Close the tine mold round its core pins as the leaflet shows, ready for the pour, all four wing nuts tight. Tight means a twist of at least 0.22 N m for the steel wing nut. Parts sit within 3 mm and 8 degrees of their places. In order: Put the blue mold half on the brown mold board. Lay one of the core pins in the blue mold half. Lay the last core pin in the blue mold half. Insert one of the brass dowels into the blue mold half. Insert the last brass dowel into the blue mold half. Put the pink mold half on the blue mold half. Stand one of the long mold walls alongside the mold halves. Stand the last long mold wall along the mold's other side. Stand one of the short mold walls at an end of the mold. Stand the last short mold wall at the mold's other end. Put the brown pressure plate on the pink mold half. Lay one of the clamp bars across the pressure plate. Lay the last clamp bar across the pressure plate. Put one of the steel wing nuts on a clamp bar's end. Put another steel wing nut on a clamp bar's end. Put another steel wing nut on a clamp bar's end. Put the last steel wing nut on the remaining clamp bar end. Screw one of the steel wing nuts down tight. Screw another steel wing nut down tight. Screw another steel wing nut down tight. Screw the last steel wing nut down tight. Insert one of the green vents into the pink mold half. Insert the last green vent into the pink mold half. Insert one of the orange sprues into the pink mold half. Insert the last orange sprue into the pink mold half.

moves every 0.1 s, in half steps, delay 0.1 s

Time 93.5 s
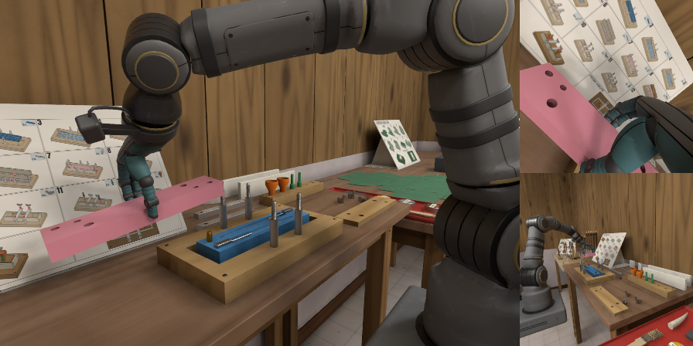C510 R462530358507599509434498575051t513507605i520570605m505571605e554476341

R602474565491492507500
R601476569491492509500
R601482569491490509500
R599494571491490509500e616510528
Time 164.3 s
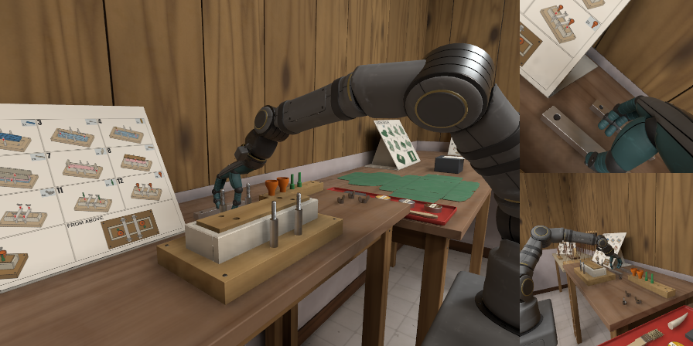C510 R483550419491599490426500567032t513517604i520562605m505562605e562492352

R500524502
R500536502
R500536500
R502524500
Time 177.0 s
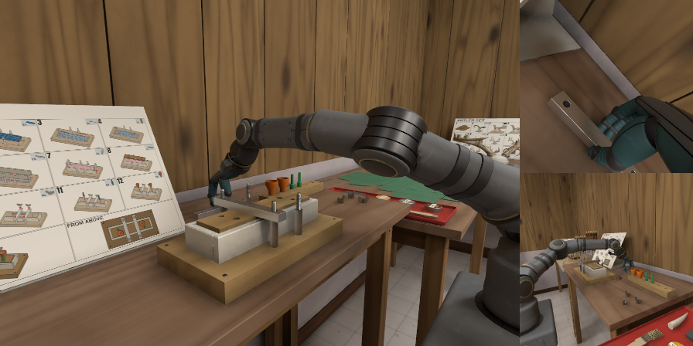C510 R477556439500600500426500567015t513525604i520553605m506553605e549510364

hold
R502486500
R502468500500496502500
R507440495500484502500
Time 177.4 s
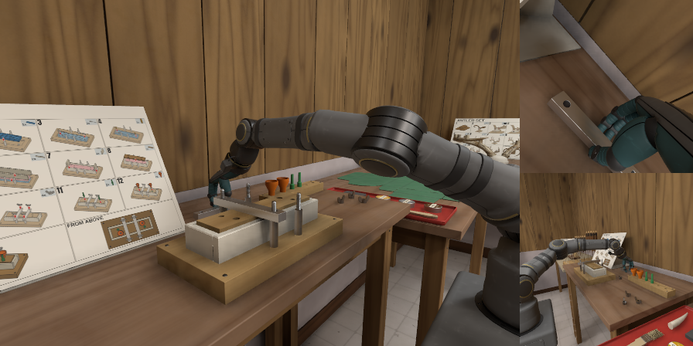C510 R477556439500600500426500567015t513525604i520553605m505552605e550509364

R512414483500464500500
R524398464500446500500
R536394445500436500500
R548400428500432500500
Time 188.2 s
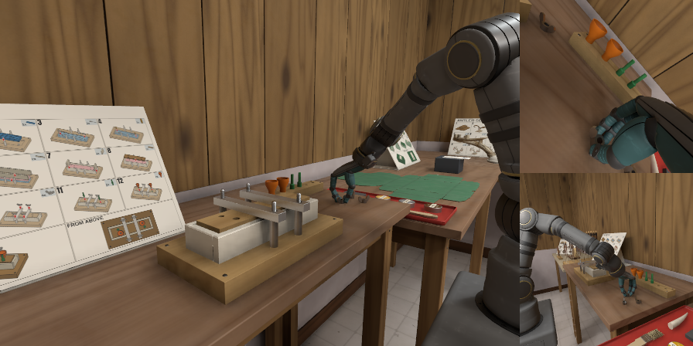C510 R559556456500600500426500567009t513527604i520550605m505548605e586477369

R500488502
R500486500i499496498
R500488500t501508498
Rm500496499
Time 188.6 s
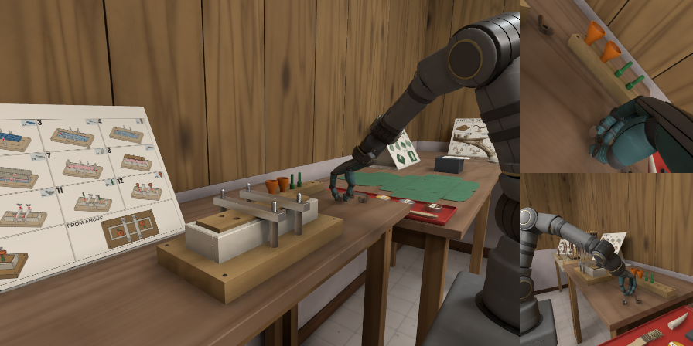C510 R559555456500600500426500567009t513527604i520549605m505548605e586477369

hold
hold
R500478500
R492454497e522490486
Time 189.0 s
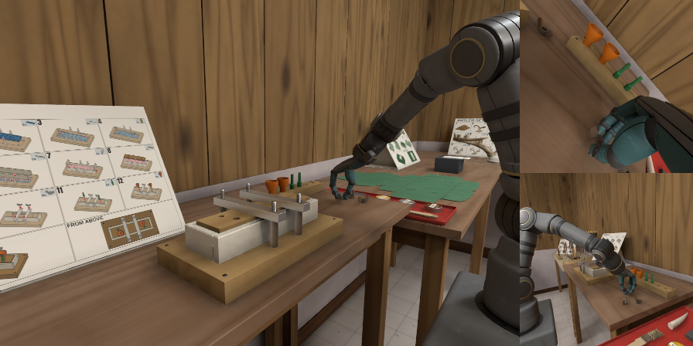C510 R559554456500600500426500567009t514527604i520550605m506548605e586477369

R469426487
R442412474500496500500
R414414457500494500500
R393426443500490500500m499496498
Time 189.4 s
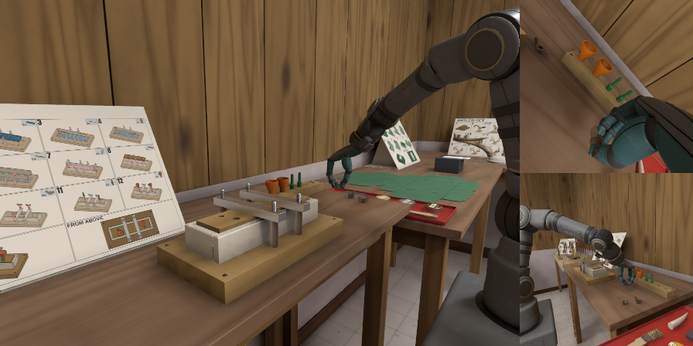C510 R554543454500600500426500567009t514527604i520550605m506548605e590475365

R382442432500490500500t500509497i499495498e471508453
R379450423498488500500m499495498e463512452
R382456415498488502500t500510497i499494499m500495498e465514450
R387460408498488502500e471516451
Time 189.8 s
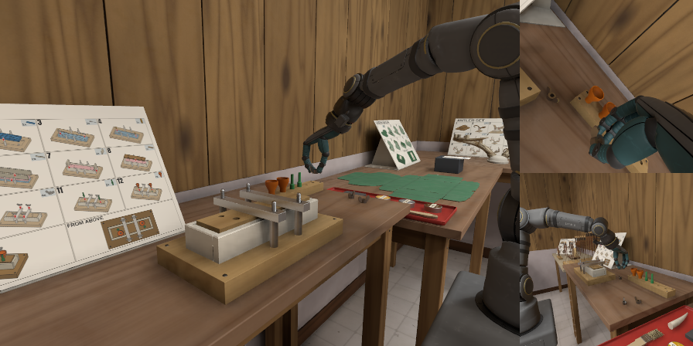C510 R535532443501600500422500562008t514528604i520549605m505547605e587476357

R391464402500488500500e473518449
R394466397500490500500e475520449
R398470393e475522447
R405474390e477524447
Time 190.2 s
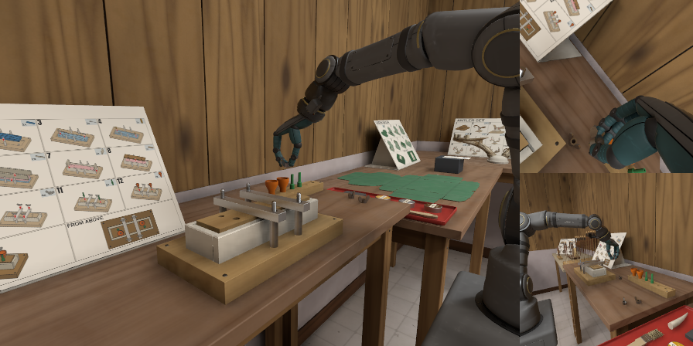C510 R516525426501600500418500557008t514528604i521549606m505547605e581479348

R415488393500498502500e477526449
R425506404
R449528430
R470538461
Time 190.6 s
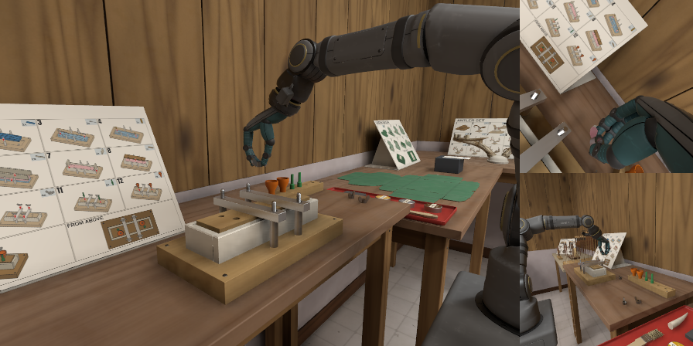C510 R500523407500600500417500556008t514528604i521549606m505547605e577483339

R488532485
Rt500507498i499496498m500497498
hold
R502500502
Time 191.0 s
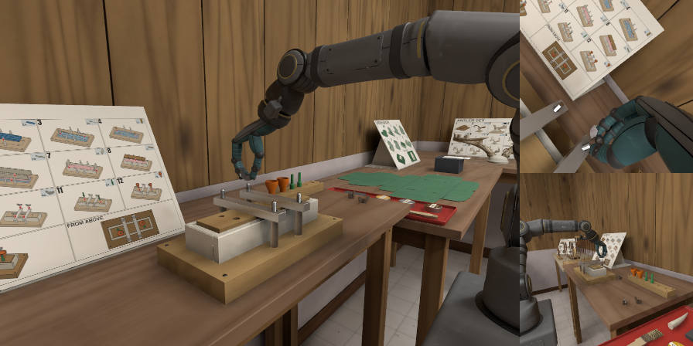C510 R496528401500600500417500556008t514527604i520549605m505547605e576485336

Rm500497499
R502500502
R502502502498500502500
R502504502498500504500
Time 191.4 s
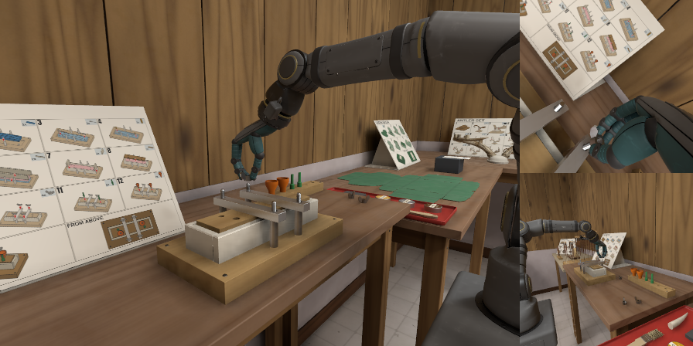C510 R496528401500600500417500555009t514527604i521549605m506548605e577485336

R502508502
R502510502
R502512502
R502512502
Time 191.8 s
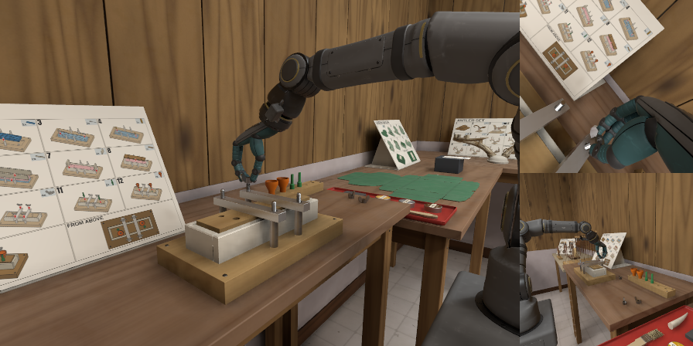C510 R496529401498600499417499556009t514527604i521549605m506548605e577485336

R502512502
R502512502
R502512502
R500512502
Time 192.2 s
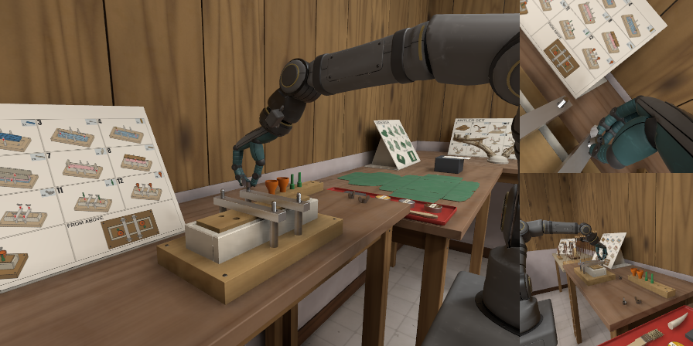C510 R496532401498600499417499555009t514527604i521549605m506548605e577485336

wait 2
Rt500508498i498494498m500496498
Rt501509497m499495498
R500500502i498493498
R502500502
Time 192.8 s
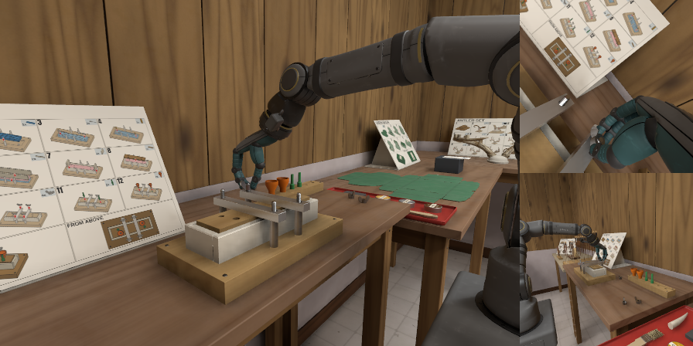C510 R496533401498600499417499555008t513528604i520550605m505547605e577485336

R502500502
Rt501510497
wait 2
Rt500508498i499494498m500497499
Rt500503499i500498499m500499499
Rt500499500i500501500m500501500
Rt500499500i500501500m500501500
Rt500498500i500502500m500502500
Rt500498500i500502500m500502500
Rt500495500i500505500m500505500
Rt500494500i500507500m500509500
hold
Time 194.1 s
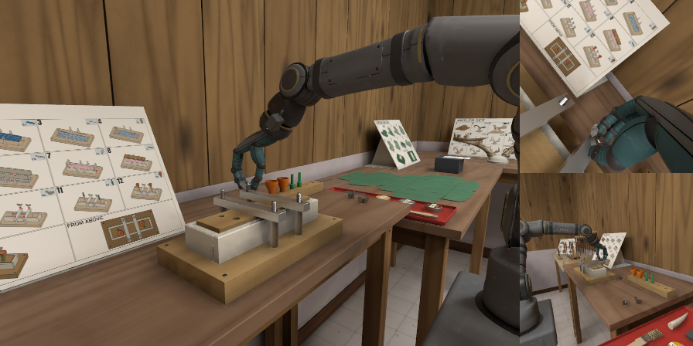C510 R496533401498600499417499555015t513524604i520554605m505551605e577485336

Ri500503500
R502498502
R502484502
R502464502m501501500
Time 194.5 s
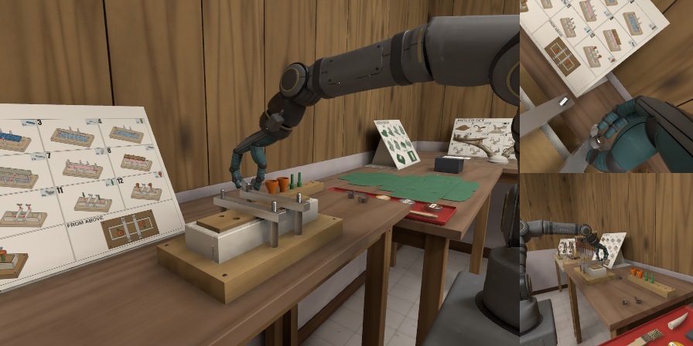C510 R496533401498600499417499556026t513520604i520559605m505558605e577485336

R502438502500502500500
R504424504
R520424516500506500500
R547436533500508500500
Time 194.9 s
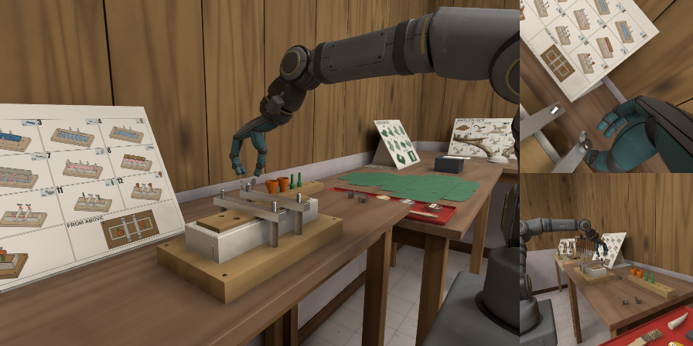C510 R496524401498600499417499556027t513520604i520559605m506559605e578484336

R579456554500512500500
R603474569500516500500e534482503
R618494581498520498500e530486499
R624506583498524498500e522490498
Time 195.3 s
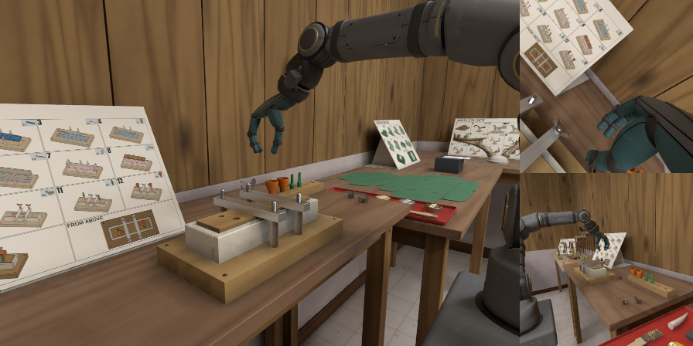C510 R508515409498600500421498561027t513520604i520559605m506559605e582481338

R626514583498526498500e516492500
R626520581500528498500e512494503
R626522581500528498500e507494509
R626522583500530498500e506494517
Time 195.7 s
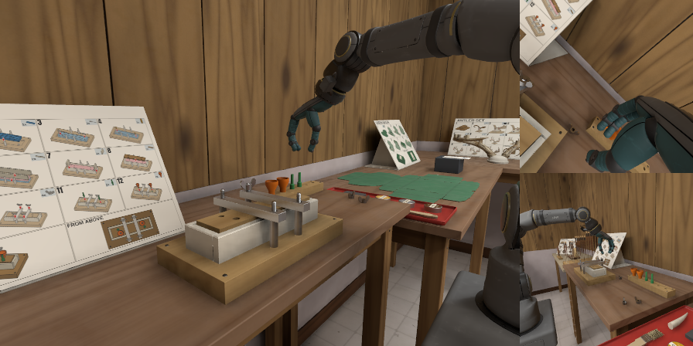C510 R529517423498600499431499572027t513520604i520559605m506559605e586479338

R626520585500528498500e505490529
R624518585500528498500
R622518587500526496500
R618520589500524498500
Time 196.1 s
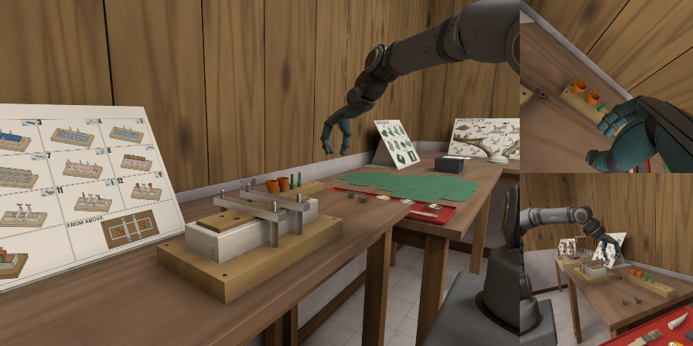C510 R551520438499600499444500583027t513520604i520559605m506559605e587478342

R604540581500520498500e526482559
R588564567500516498500
R560594546500512498500
R535612530502510498500
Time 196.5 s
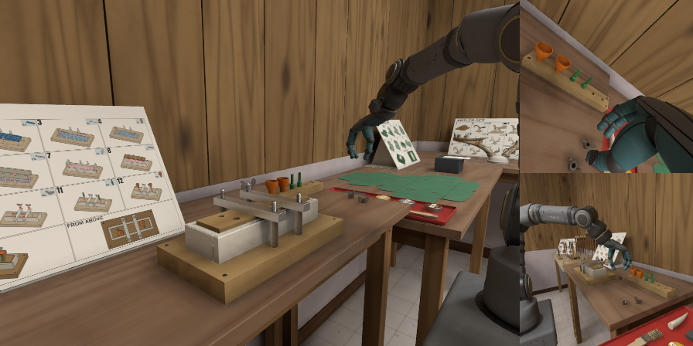C510 R570527452499600499455501590027t513520604i520559605m506559605e592474353

R515606514
R506584505
R500552500
R498526500
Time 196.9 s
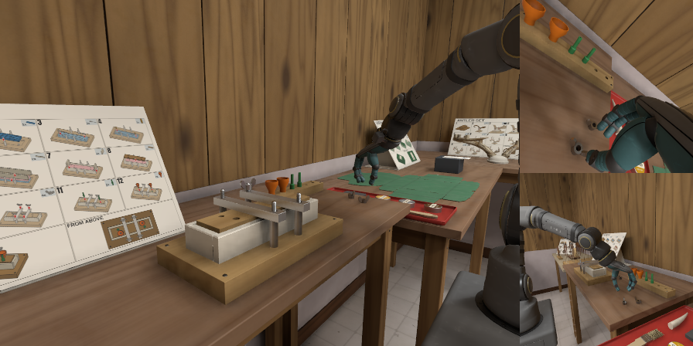C510 R575545456500600500460500591027t513520604i520559605m506559605e598473360

hold
hold
hold
R498516502
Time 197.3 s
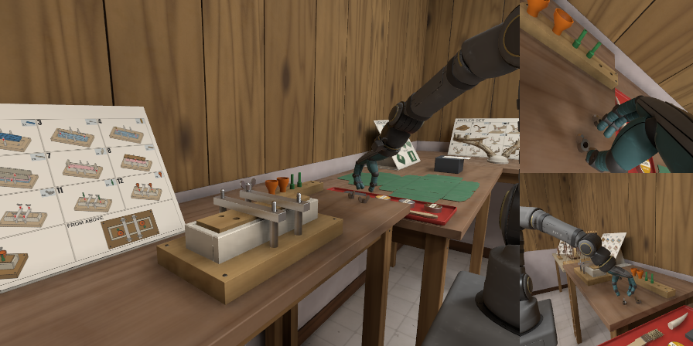C510 R575548456500600500459500591027t513520604i520559605m506559605e600473361

R500534504
R500546504
R500546502
R500530500
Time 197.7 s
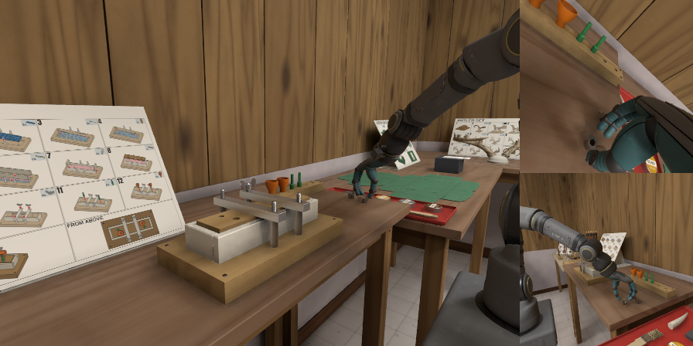C510 R575554456500600500460500591027t513520604i520559605m506559605e603472364

R498514500
hold
hold
hold
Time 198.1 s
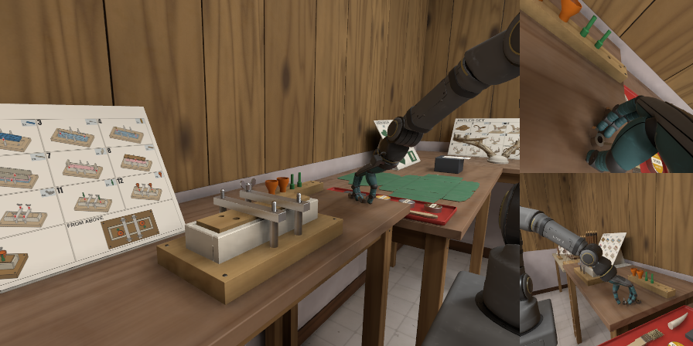C510 R575556456500600500459500591027t513520604i520559605m506559605e606473366

Rt500502500i500497500m500497500
Rt500504500i500495500m500495500
Ri500495500
Rt500503501i500494500m500495500
Rt500503501i500494500m500495500
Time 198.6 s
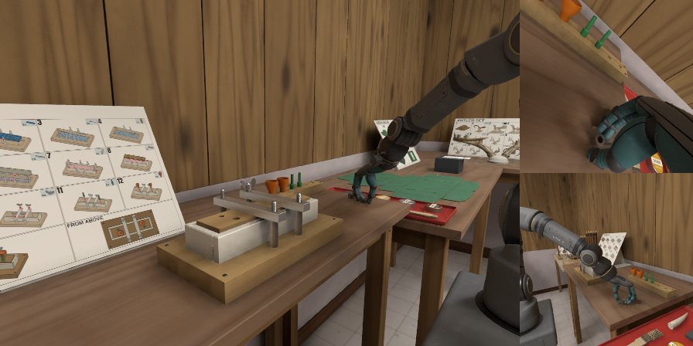C510 R575556456500600500459500591019t513523604i520554606m506555605e606473366

Rt500503500i500494500m500495500
Rt500505500i500494500m500495500
Rt499506500i500494500m500495500
Rt500502499i499498499m500499499
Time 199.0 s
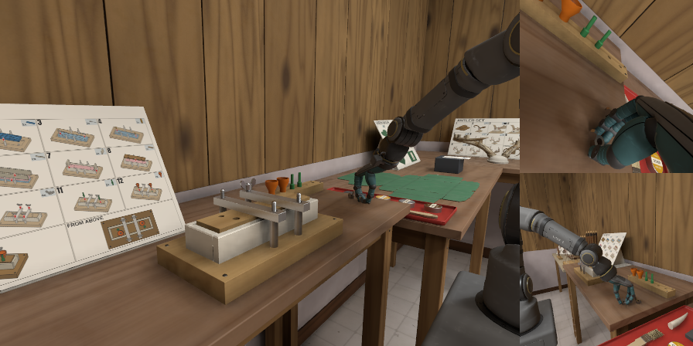C510 R575556456500600500459500591011t513525605i521548606m506549606e606473366

Rt500506498i499497498m499498498
Rt501510497i499496498m499496498
Rt501512496i499495498m499495498
R500500502
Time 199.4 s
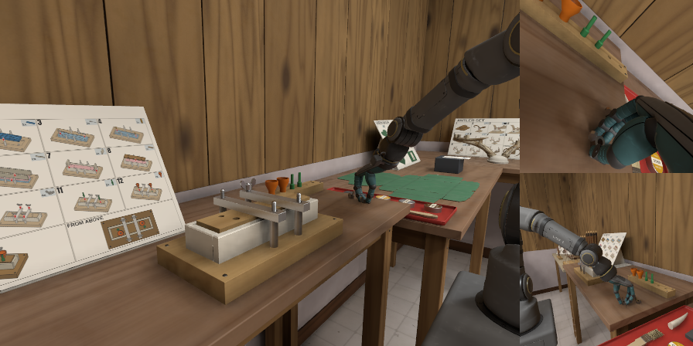C510 R575556456500600500459500591009t513527605i520547605m505549605e606473366

Ri498493498m500494498
R500496502t502510497
R500480500
R496458502e461500472
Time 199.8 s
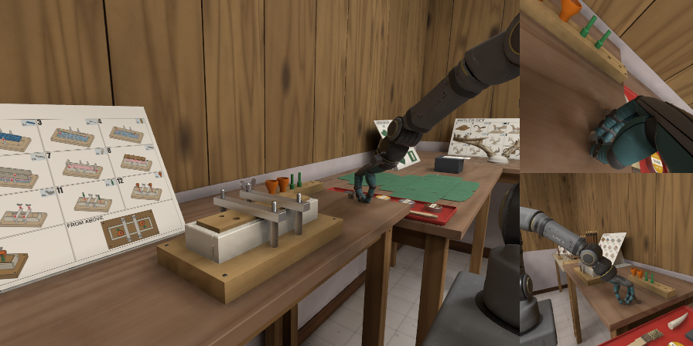C510 R575556456500600500459500591008t512528604i520547606m505548605e606473366

R478434502e449502465
R452420501500498500500t501507498i499495498m500497498e451504469
R414426497498494500500e462506480
R386438492498490500500e468506495
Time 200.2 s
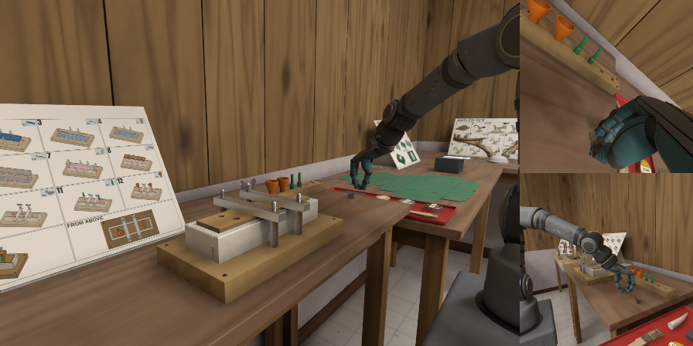C510 R570545456500600500459500591008t512527604i520547606m505548605e599473361

R369456482500484500500t502508498e470508501
R362466470500480502500t502509498m500496499
R364474452500476502500t502510497i499494498m500495498
R372474435500474502500t502511497
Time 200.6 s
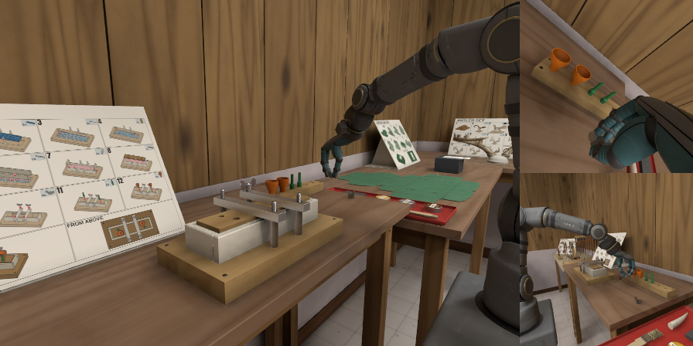C510 R547537452500600500450501587008t513527604i520547606m505548605e593474360

R386472416500474500500i498494498
R397468403500474500500
R409466392500474502500
R415464387500474502500
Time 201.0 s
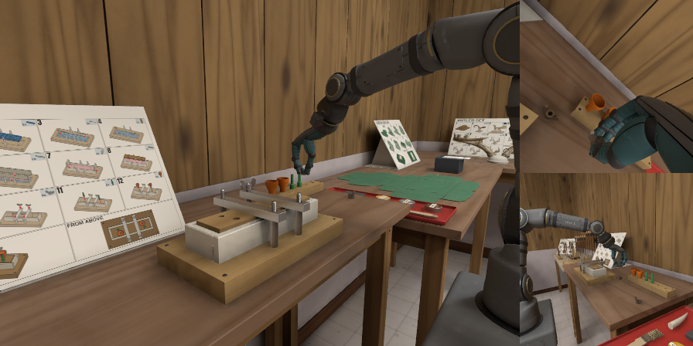C510 R527532437501600500437500578008t513527604i520547606m506548605e589475355

R420464383500478502500
R422466383498482500500e492512445
R420468383498488500500e479516446
R415470387498492500500e471522449
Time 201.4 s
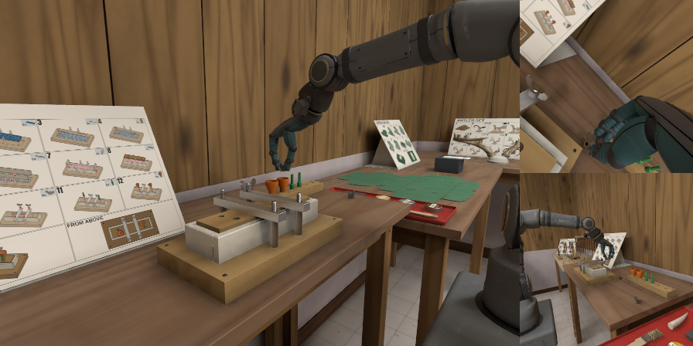C510 R513526416500600500428500569008t513527604i520547606m506548605e590476347

R407472392
R400480399
R399496411
R407514424
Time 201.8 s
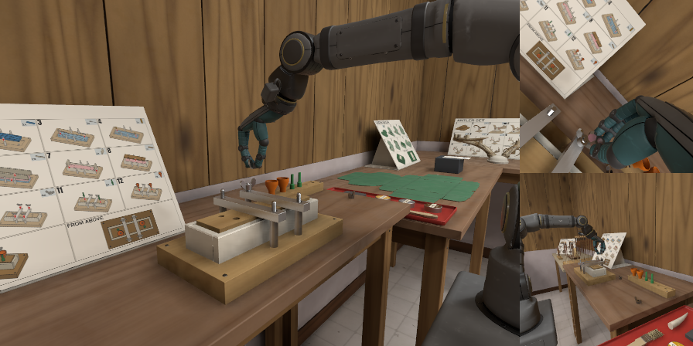C510 R497521397500600500426500568008t513527604i520547606m506548605e584480338

R433532449
R461540472
R483532490
Rt502507498i499495498m499496498
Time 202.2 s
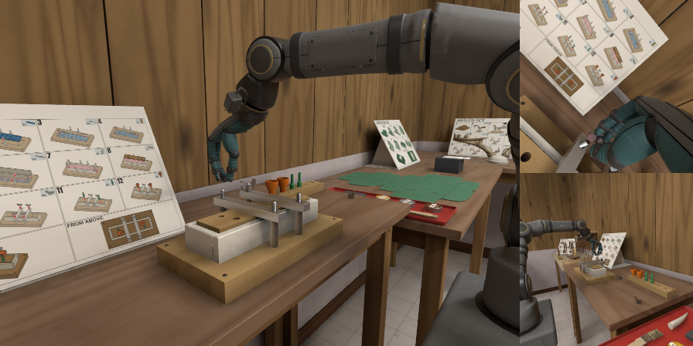C510 R485527388500600500426501568008t513527604i520547606m506548605e575486335

hold
hold
Rm500497499
hold
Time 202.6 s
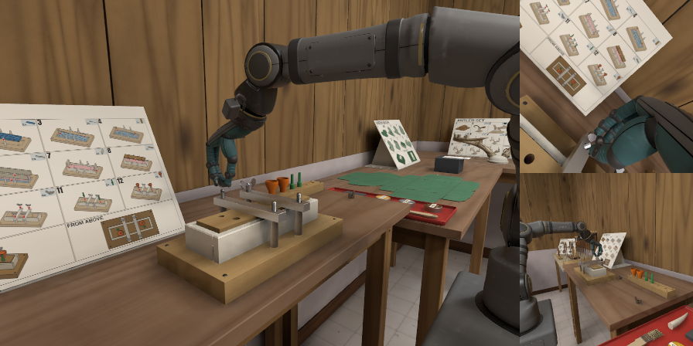C510 R485528388500600499426500568008t513527604i520547606m505548605e574487335

hold
hold
R502498504
hold
Rt502509498i499494498
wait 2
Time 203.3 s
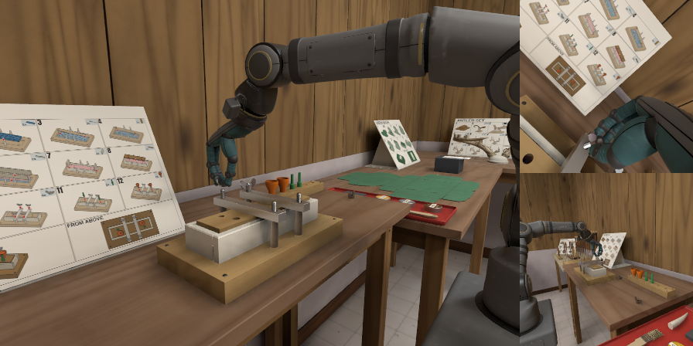C510 R485528388500600499426500568008t513527604i520547606m505548605e575487335

R502500502i498494498m500496498
R500502502502500504500
Rt501510497
R498502502503500506500
